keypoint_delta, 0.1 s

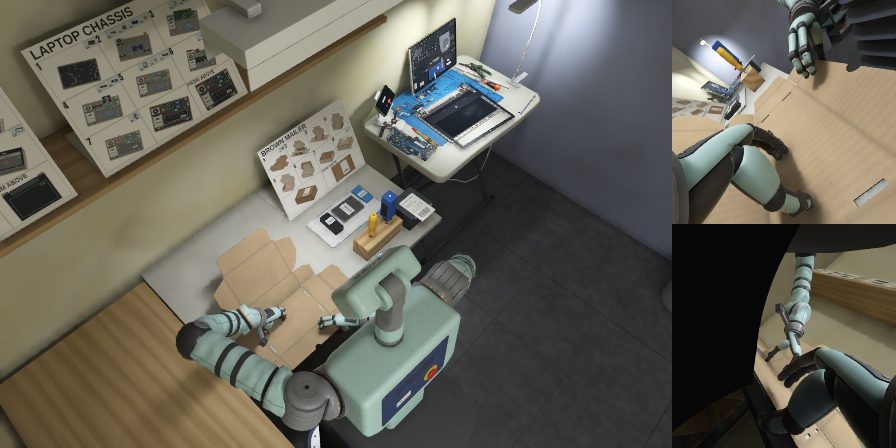R -13 1574 724, -61 79 1, -79 -61 2, 44, tips 14 9 104, 18 66 105, 4 66 105. L -187 1582 740, 0 100 0, -66 0 -75, 55, tips 13 -5 104, 18 -73 105, 3 -73 105. Base. Camera 1597, 1 81 59, 100 -1 0

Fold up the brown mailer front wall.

R482474502515502506531529513t499505500i500500500 L500506501496499492502502499t500501500i500504500m500492501 B500500500
